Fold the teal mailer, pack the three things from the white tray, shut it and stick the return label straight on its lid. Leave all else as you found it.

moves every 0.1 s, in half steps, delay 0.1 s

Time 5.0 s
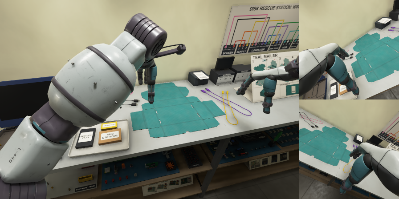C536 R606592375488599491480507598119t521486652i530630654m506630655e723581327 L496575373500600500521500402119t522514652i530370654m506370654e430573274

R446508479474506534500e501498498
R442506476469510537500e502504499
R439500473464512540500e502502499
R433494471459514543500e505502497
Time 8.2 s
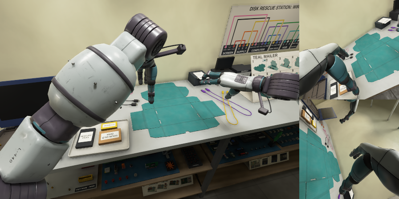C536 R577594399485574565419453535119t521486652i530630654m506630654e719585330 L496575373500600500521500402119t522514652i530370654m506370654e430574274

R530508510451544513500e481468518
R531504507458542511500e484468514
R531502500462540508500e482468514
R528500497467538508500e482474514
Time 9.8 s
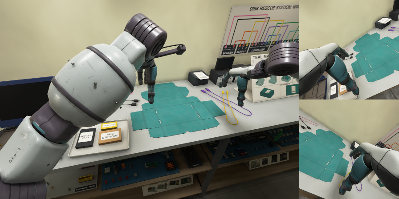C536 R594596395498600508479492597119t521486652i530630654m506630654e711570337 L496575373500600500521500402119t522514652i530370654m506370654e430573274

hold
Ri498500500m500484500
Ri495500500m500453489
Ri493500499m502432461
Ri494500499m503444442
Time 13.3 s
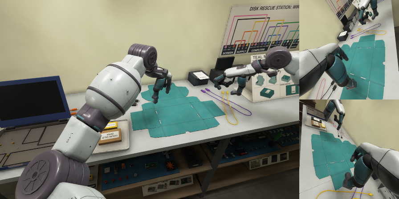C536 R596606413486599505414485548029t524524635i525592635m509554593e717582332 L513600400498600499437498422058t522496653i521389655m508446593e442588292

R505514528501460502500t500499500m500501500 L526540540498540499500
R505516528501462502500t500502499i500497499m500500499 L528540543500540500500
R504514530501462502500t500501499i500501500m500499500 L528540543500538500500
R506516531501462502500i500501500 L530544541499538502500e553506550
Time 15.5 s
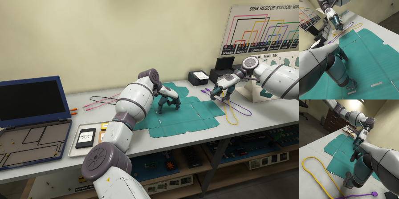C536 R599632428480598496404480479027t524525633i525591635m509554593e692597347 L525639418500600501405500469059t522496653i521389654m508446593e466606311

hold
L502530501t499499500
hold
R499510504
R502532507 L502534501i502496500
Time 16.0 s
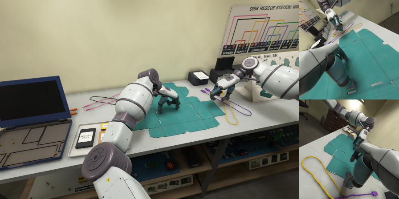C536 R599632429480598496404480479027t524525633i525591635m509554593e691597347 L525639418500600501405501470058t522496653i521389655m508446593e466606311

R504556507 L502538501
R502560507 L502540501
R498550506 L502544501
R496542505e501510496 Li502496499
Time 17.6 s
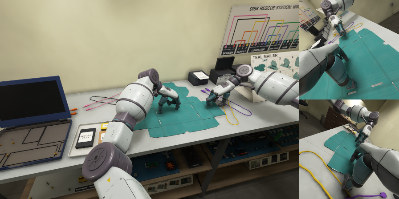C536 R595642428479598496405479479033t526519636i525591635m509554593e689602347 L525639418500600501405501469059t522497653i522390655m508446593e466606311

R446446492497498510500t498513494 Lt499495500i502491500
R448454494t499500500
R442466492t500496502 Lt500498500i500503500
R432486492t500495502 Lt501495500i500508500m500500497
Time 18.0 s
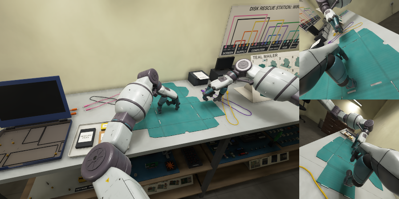C536 R585630426474596495406473479021t524531631i525591635m509554593e687599349 L524639418500600501405500469058t521494653i522386655m508446593e466606311

R436500493499500502500e474498512 Lt501492500i500511500m500501496
R457508497t500498501 Lt501491501i501508501
R491504504 Lt501493501i501505501m500500496
R523490513 Lt501495501i501503501m500500496
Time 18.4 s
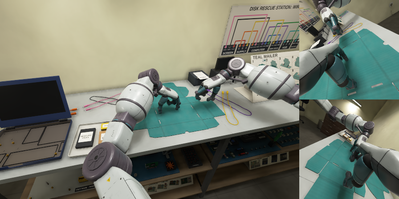C536 R574628423474596495406473479026t524526633i525591635m509554593e682599351 L525639418500600501405500470058t521497653i521390654m509446589e466606311

R545480517 Li501502500m500500496
R561480519 Lt500497500m500500498
R567490520498500501500e528492489 Li501500500m500499501
R571496521496500505500e530492488 Lm500499503
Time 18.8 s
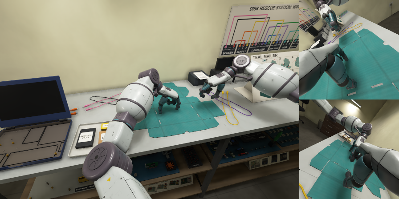C536 R582624425473596495406473479027t524525633i525591635m509554593e685597350 L526639418500600501405500470058t521496653i521390654m509446585e467606311

R569498521496500505500 Lt501498500m500500503
R543502516 Lm500500503
R514506510
R496508505500500500500 Lm500500502
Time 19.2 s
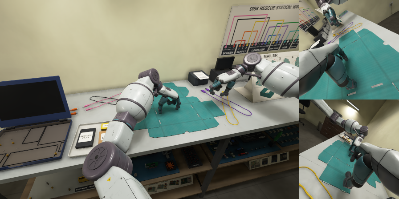C536 R595622428470595494407469479027t524525633i525591635m509554593e691597347 L526639418500600501405500470058t521497653i521390654m509446588e466606311

Li500499501
R500506506
Lm500500501
hold
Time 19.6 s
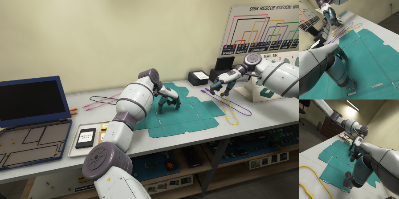C536 R595622427470595494407469479027t524525633i525591635m509554593e691597347 L525639418500600501405500470058t521496653i521390654m508446590e466606311

R498508508
R497508510
hold
hold
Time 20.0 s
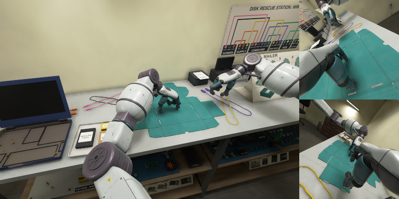C536 R595622428470595494407469479027t524525633i525591635m509554593e691597347 L525639418500600501404501470058t521496653i521390654m508446591e466606311

hold
R509494506500500494500 L499546502
R518490509501500490500 L499548502
R522522510502500486500 L499550502
R520572510502502486500e510510494 L499552502
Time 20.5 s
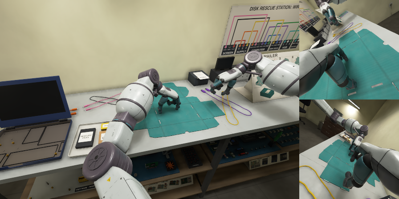C536 R597620428473596495406473479027t524525633i525591635m509554593e691595348 L525639418500600501404501470058t521496653i520390654m508446591e467606311

R512600509501502490500e508526492
R502598509e502532494
R496584507e497532495
R494566507e497526497
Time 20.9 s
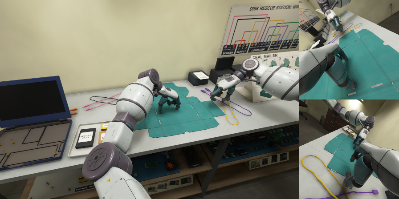C536 R600636428480598496404479480027t524525633i525591635m509554593e692599346 L526639418500600501404501470058t521497653i520390654m508446591e466607311

R496552505e497520497 Le502504501
R495540505e496514499
R484526504e494508500
R471526500e488510505
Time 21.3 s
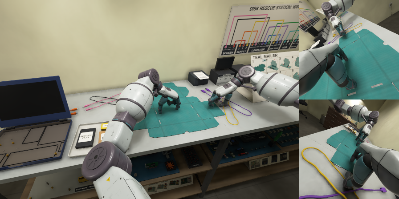C536 R599645428480598496404480480027t524526633i525591635m509554593e691603346 L526639418500600501404501470058t520497653i520390654m508446591e466606311

R461524500e486510505
R463524498
R469526500
R475524499t500504499
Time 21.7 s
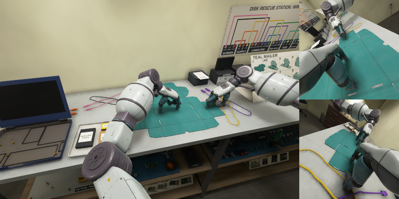C536 R596644428481598497404481480030t524522634i525591635m509554593e690602346 L526639418500600501404501470059t520498653i520392654m508446591e466606311

R477514500496498505500
R477502500t500506498
R475490499496498507500t500507497 L497552503
R473478499497498510500t499509496
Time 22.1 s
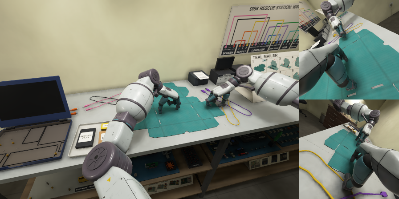C536 R595644428481598497404481480032t525520636i525591635m508554593e689602347 L526639418501600501404501470059t520498653i520392654m508446591e466606311

R471468498497498510500t499510495
R468462497497498510500
R473460501498500508500t500499500e496484505
R467458499t500497502
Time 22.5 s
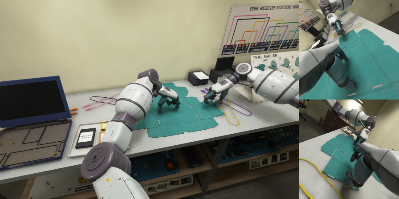C536 R589637426476597495405475479023t524529631i525591635m508554593e688602347 L525639418500600501405501470058t520497653i520391654m508446591e466606311

R457464498497500503500t500496502
R445478495498500501500
R439496496
R441506494e476498510
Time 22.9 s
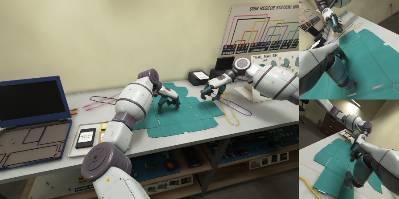C536 R581628424473596494406473480026t524526633i525591635m508554593e685599349 L525639418501600501405501470058t520498653i520392654m508446591e466606311

R461512498
R490506506
R521494514
R543482518
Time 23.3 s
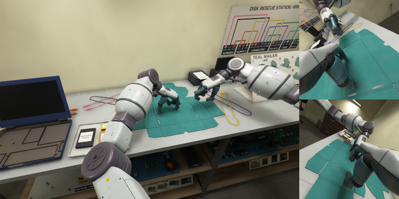C536 R574628423473596495406473480027t524525633i525591635m508554593e682599351 L525639418501600501404501470058t520498653i520393654m508446591e466606311

R559482520
R567490520498500501500
R573496522496500505500e532494488
R573500522498500506500e532496488
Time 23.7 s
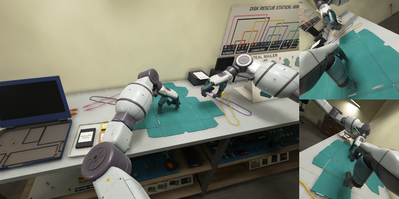C536 R584623425473596495406472480027t524525633i525591635m508554593e687597349 L525639418501600501404501470059t520498653i520393654m508446591e466606311

R547504517499500504500e521498491
R518508511
hold
hold
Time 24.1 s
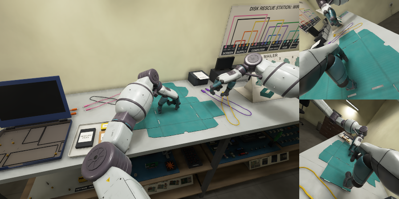C536 R595622427469595494407469480027t524525633i525591635m508554593e691597347 L525639418501600501405501470059t520498653i520393654m508446591e466606311

hold
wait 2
R498510508
hold
R500510508
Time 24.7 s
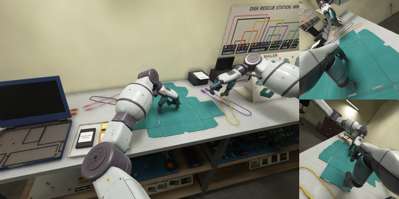C536 R594622427470595494407469480027t524525633i525591635m508554593e691597347 L525639418501600501404501470059t520498653i520393654m508446591e466606311

hold
hold
R508496508500500494500 L501554502
R514492510501500490500 L501556502
R518526511502500486500 L499558502
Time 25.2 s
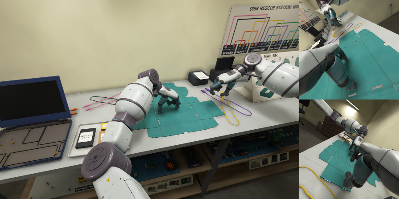C536 R595622427471596494407471480027t524525633i525591635m508554593e691596347 L525639418501600501404501470059t520498653i520393654m508446591e466606311

R516576511502500486500 L499560502
R509602511501500490500e504526493
R499600510e502528492
R495584509
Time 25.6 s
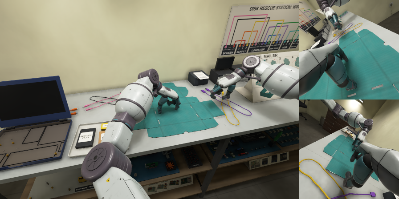C536 R599632428479598496404479479027t524525633i525591635m508554593e691598347 L525639418501600502405501470059t520498653i520393654m508446591e466606311

R494568507
R496554507
R494542507
R484530504
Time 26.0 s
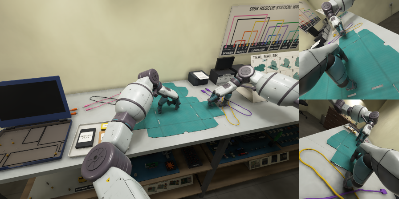C536 R598645428480598496404479479027t524525633i525591635m508554593e691603346 L525639418501600502404501470059t520498653i520393654m508446591e466606311

R470528502
R461528500
R461528500
R467528499t500501501
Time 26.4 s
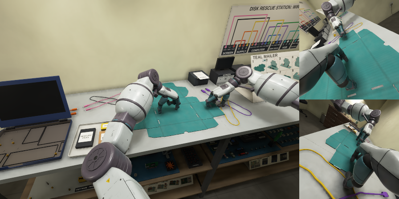C536 R595645428481598497404481480028t524524633i525591635m508554593e689603346 L525639418501600502405501470059t520498653i520393654m508446591e466606311

R471528500
R475518501t500504500e498502499
R475506501496500507500t500505500
R475494501t500507499
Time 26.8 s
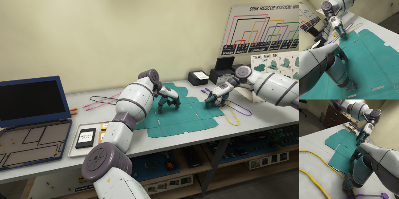C536 R594644427482598497404482480031t524521635i525591635m508554593e689603347 L526639418501600502405501470059t520500652i520395654m508446591e466606311

R475482501495500509500t500509497
R471470500497498510500t500511495
R465464499497498512500t500513494
R454458496t499514493
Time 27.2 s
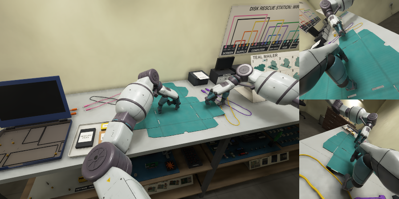C536 R593639427478597496405477480034t525518637i525591635m508554593e689602347 L526639418501600502405501470059t520500652i520394654m508446591e466606311

R444462493496500507500t500514493
R434474492t501511495e478492513
R435488495t501507498e475490514
R435496495t501503500e474494512
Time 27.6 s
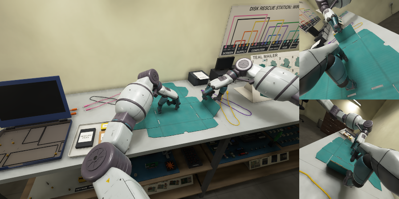C536 R583629425474596495406473480021t524531629i525591635m509554593e686600349 L525639418500600502405501470058t520497653i520392654m508446591e466606311

R440506494t499500501e474500511
R459512499t499498502
R486508506t499497503
R519494514t499497503
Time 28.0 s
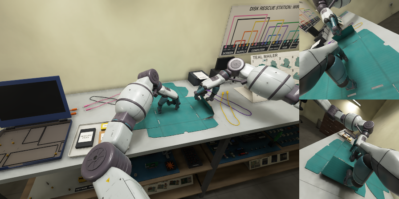C536 R573628422473596495406473480021t525531630i525591635m508554593e681599351 L525639418501600501405501470058t520498653i520392654m508446591e466606311

R541482515t499497502 L501560502
R559482520t500497501
R566490522498500501500t500498501
R572498524496500505500t500498500e530496490
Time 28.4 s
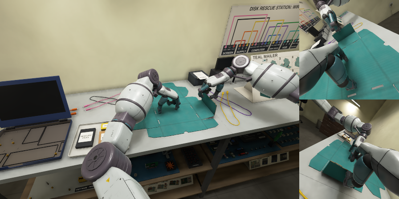C536 R580624424473596496406472480025t524527633i525591635m508554593e685598350 L525639418501600502405501470059t520498653i520393654m508446591e466606311

R572500524496500505500e530496488
R547506517497500503500e519498493
Re507498498
hold
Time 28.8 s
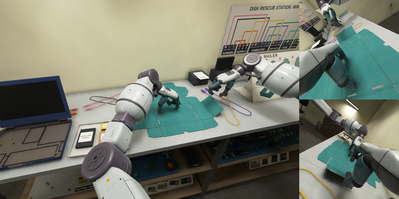C536 R593622427470595494407469481027t524525633i525591635m508554593e691597347 L525639418501600502405501470059t520499653i520393654m508446591e466606311

R497508510
R494508513 L499556502
R477508531497502495500 L499532502
R453508551494504492500 L499500504
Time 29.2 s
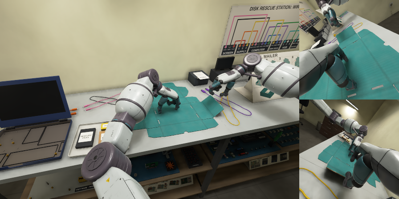C536 R593622427470595494407469481027t524525633i525591635m508554593e691597347 L525639418501600502405501470059t520498653i520393654m508446591e466606311

R429506570491508487500 L492462506496498507500m500500501
R419506575489510487500 L476426510499494504500t500499500i501498500m500500502e494454507
R428526567493510488500 L444422516504488495500t500501500i501499500e481458495
R444556553497508489500 L413450522505482489500
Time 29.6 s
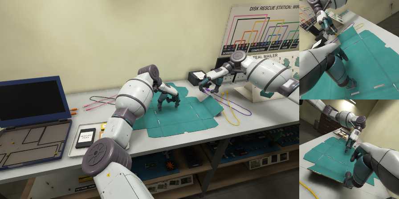C536 R581624440476596489404474487027t524525633i525591635m508554593e670592356 L523632420499600500405499469057t522495653i521389655m508446592e466601312

R467580537 L396480530506478485500i500499500
R486580521501502496500 L397490536507478483500
R502552509 L397496536506478485500
R504516501 L406502534508480486500
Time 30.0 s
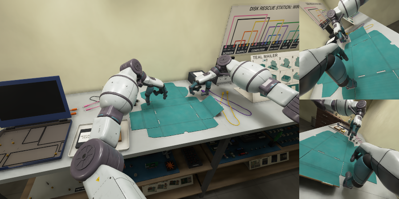C536 R573637447480597487403479490027t524525633i525591635m508554593e652593359 L504624425509600504411510456058t522496653i521389655m508446593e461599308

L434526528506488491500e497506495
Re504496501 L465550522503494497500
L492542514
hold
